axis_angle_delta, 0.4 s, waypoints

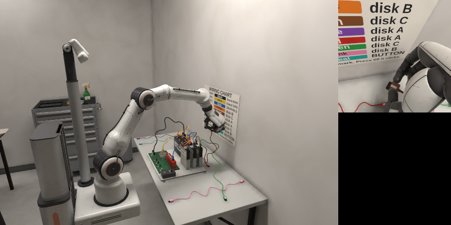R 769 222 271, -1 38 -92, 81 -55 -23, 7, tips 25 46 155, 25 85 156, 9 64 89, -15 61 79, -32 60 72. Base. Camera 33 -931 814, 33 90 -29, 94 -34 -1

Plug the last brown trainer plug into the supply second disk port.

position: -0.2 0.7 0.2; rotation: -0.09 -0.30 0.95 3.8; gripper: 0.0; thumb: 0.1 0.7 -0.3; index: 0.2 -0.7 -0.4; middle: 0.0 0.0 0.0; ring: 0.0 0.0 0.0; little: 0.2 -0.1 0.1
base: -0.1 0.0 0.0
